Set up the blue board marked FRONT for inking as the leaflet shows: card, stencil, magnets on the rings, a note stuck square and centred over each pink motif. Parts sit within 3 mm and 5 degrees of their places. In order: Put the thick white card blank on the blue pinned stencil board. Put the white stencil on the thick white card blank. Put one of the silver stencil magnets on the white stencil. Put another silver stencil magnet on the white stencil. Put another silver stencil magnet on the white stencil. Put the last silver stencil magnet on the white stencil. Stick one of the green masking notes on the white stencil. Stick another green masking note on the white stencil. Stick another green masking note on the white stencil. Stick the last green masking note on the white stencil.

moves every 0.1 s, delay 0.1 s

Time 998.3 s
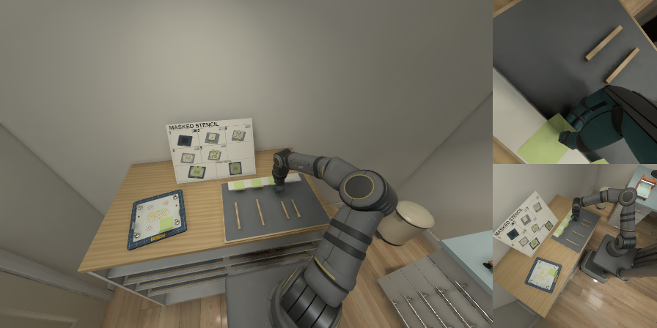C542 R539655383488574566513567427010t513528605i518551605m504550605e569572306

Rt500505500i500495500m500495500
Rt500505500m500495500
R500499500499500499500t500504500i500495500
R500498501492500498500t500505498i500497499m500498499
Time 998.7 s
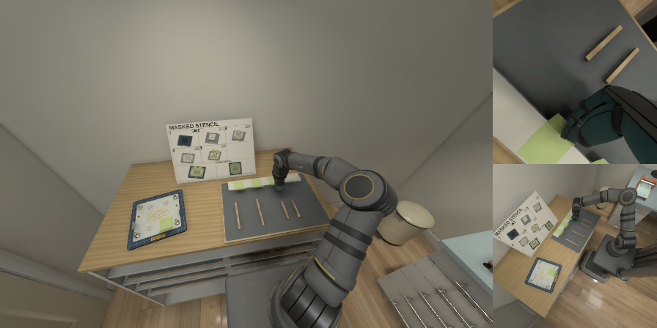C542 R539655383488574566513567427000t513534605i518546605m504545606e569572306

R500497502484500497500t502516492i499491495m500494496
R500497503478500497500t503525486i498485491m500490494
R500496503476500496500t504526486i498483491m501489494
R500496503476500496500m502489494
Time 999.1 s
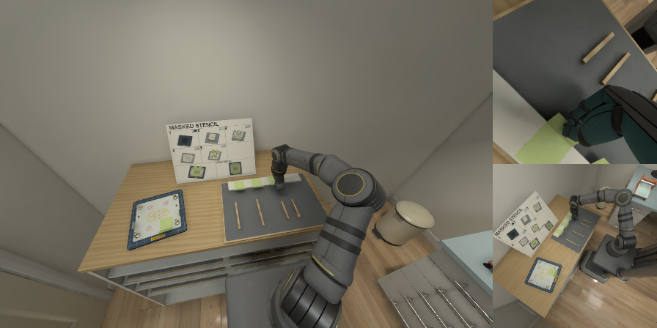C542 R539655383490583554515555418000t513537603i518544605m503544606e566576311

R500496503477500496500
R500497502484500497500m498488493
Rt502523488
hold
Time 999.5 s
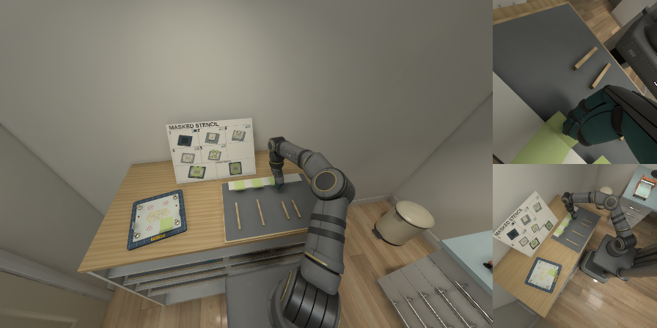C542 R539655384494595530517530406000t514538603i519545605m506545606e559586321

hold
hold
R499497501492500498500
R499497502485500497500
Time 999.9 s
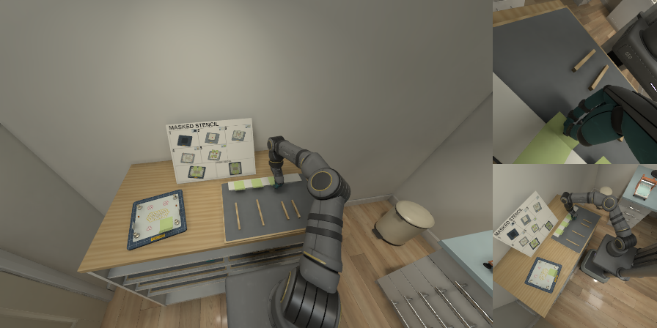C542 R539655384495596528517529406000t512538603i518545605m501544606e558586322

R499498502485500497500
hold
Ri498481490m503488492
hold
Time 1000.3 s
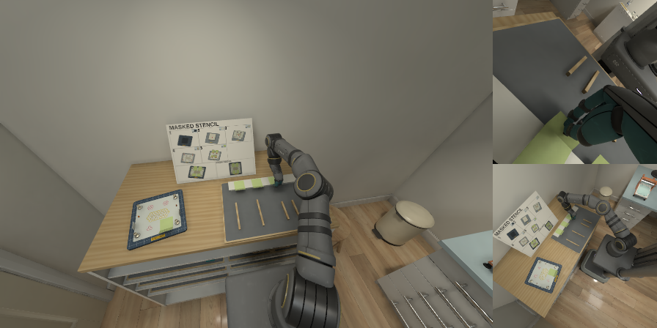C542 R539654384497599515518515403000t512538603i518545605m503544606e551594327

hold
R502494498504500501500t502519490i499483492m498490494
R502487495509500502500t502514493i499487494m497492495
R501478491515500503500t501511496i500489496m498493496
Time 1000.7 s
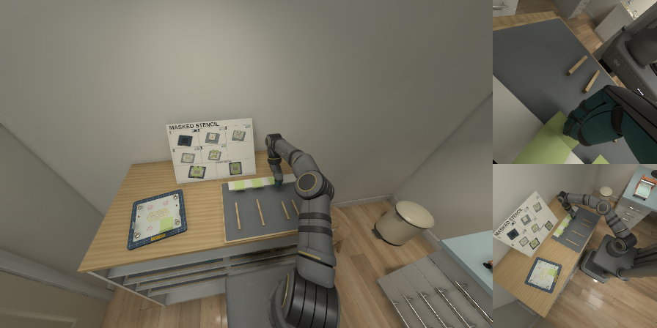C542 R539653384497598519517519403000t512538603i517545605m504545606e554590325

R497471487517500503500t502508497i500491496
R479469481515499503500t501507498i499493497m500494497
R460470476510498502500t501506498
R443474471506497502500t501506498i500495498m500495497
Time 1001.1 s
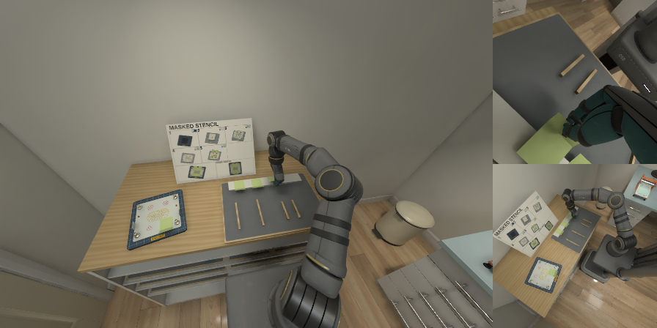C542 R533643379493593536517537409000t513535604i517544605m504544605e559575315

R436479470503497501500t501506498m500496498
R433484469502497501500t501505498i500496498
R432487469502497501500m500497498
R432490468502497501500e479492500
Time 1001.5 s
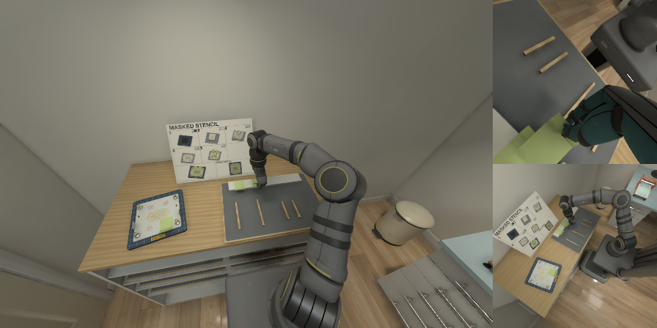C542 R514637370492591540520540411000t513535604i518545605m503543605e555569312

R432492468502497501500i500496499
R432495468502497501500t500505499
R432497469502497502500
R432499469502497502500
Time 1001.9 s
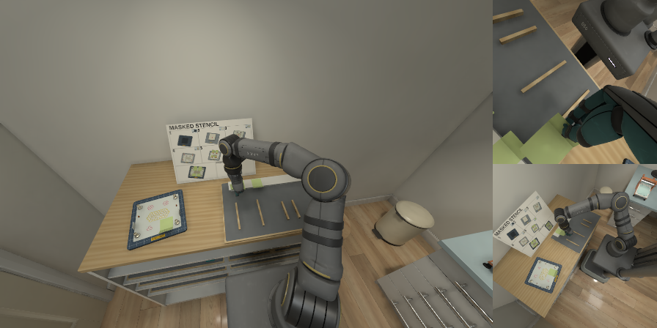C542 R487635357489590542523544413000t513535604i518545605m503543605e544567312

R432501469502498502500
R432503469502498501500m500497499
R432505468502498501500
R433507468502497501500
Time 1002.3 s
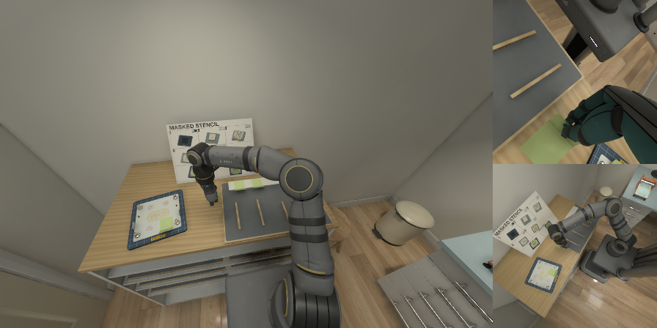C542 R467635348487589544525546414000t513535604i518545605m503544605e534568314

R433509468503497502500
R434511469503497502500
R434513469503497502500
R434516470503497501500
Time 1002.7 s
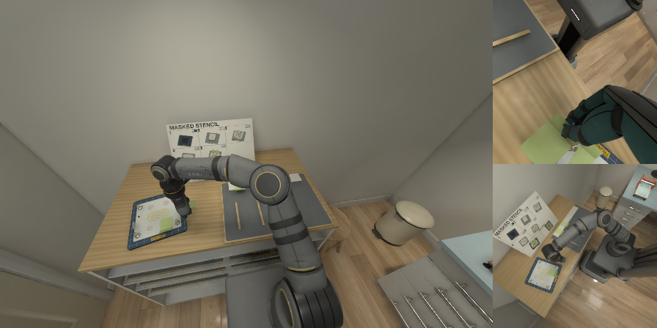C542 R440639335485587546527549417000t513535604i518545605m503544605e513576315

R435519470503497501500
R437522471503497501500
R441524472503497502500
R449525476503497502500
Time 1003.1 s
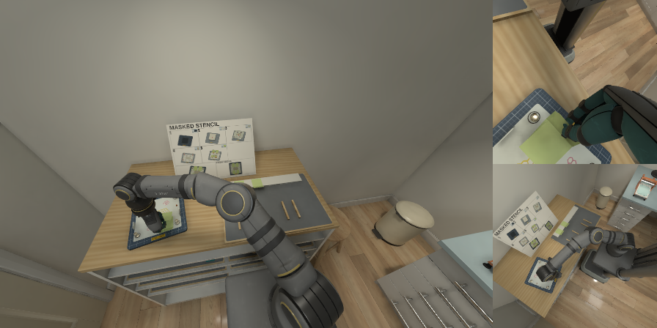C542 R421645326483586548530551419000t513535604i518545605m503544605e497584310

R460524482503498502500
R476516490
R489508496
hold
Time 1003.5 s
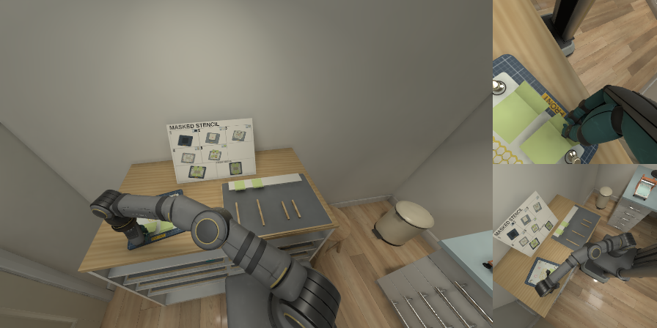C542 R408653320481585550531553421000t513535604i518545605m503544605e483597300

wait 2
R501499501
R501499501501499500500
R501500501503498498500
R501502501506496496500
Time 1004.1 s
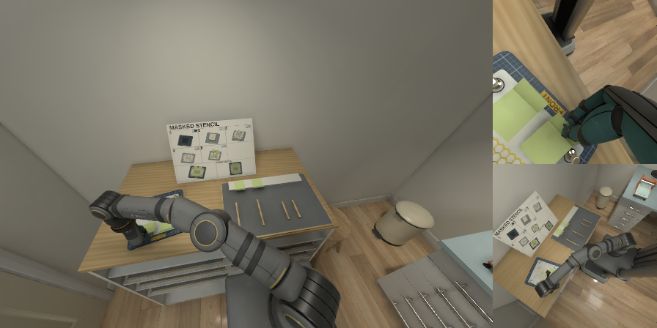C542 R407653320481584550530554421000t513535604i518545605m503544605e482598299

R501504500507496495500
R501504500507496495500
R501505500
R501506500503498498500
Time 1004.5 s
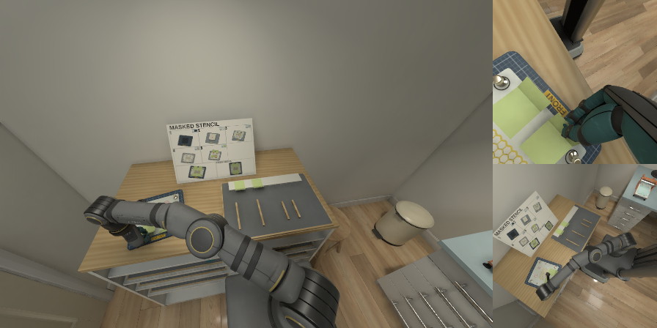C542 R407654320483581556537558428000t513535604i518545605m503544605e479600295

R502508500
R502509498
R502508498
R502507499
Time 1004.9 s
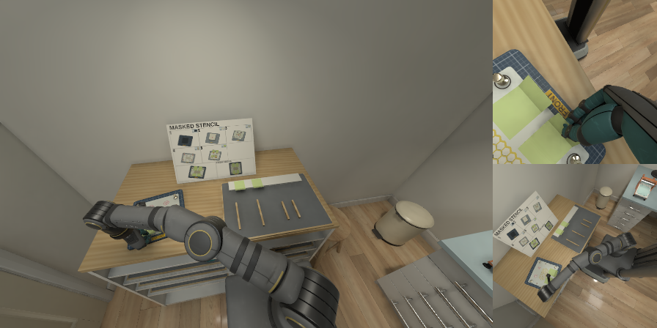C542 R407657320483580557539559429000t513535604i518545605m503544605e479601295

hold
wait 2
R501500500t500504499i500497499m500498499
R501499499t500501500i500499500m500499500
R502498498t500499500i500501500m500501500
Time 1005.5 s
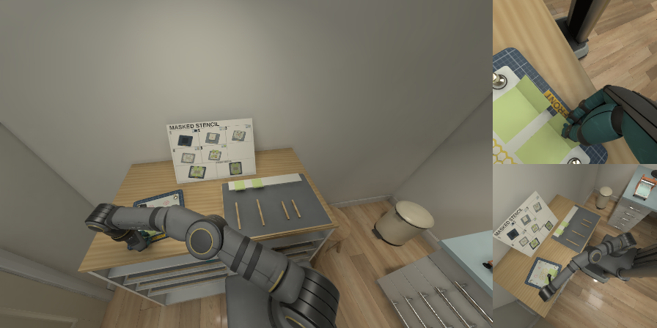C542 R407658320483580557539559429000t513534605i518545605m503543605e479600296

R502497497t500499500i500501500m500502500
R503495495t500499500i500502500m500502500
R504493493t500498500i500503500m500503500
R505491492t500495499i500506500m500506500
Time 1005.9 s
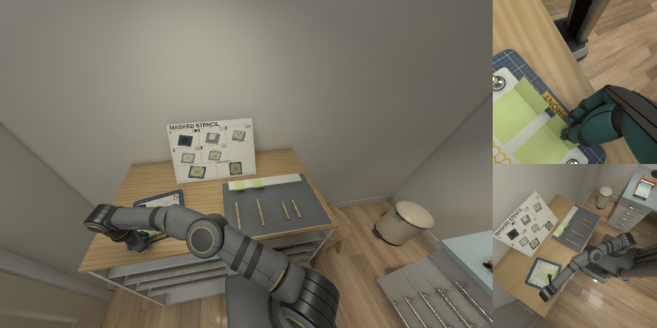C542 R408658318483580557539559429001t513532605i518546605m503545605e480599296

R504489493t500492499i500509500m500509500
R503485495i500506500m500508500
R502482497t500495500i500504500
R502485499
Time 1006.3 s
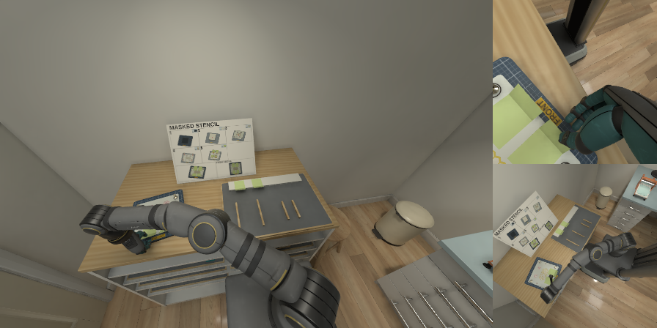C542 R409653316483580557539559429017t512525604i518554605m503554605e482595297

hold
hold
hold
R515491508500502501500
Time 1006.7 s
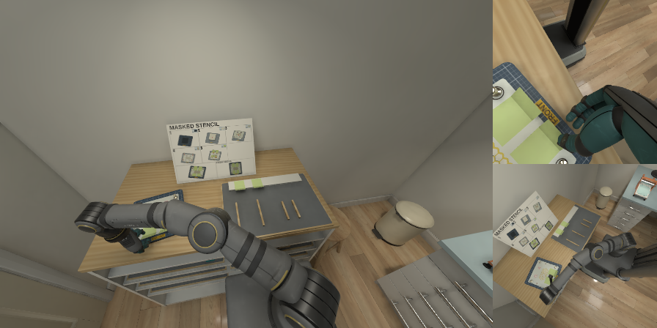C542 R409651316483580557539559429019t512524604i518555605m503555605e482594297

R530483516500503502500
R550476526501504502500
R561476531501504502500
R567479534501505502500
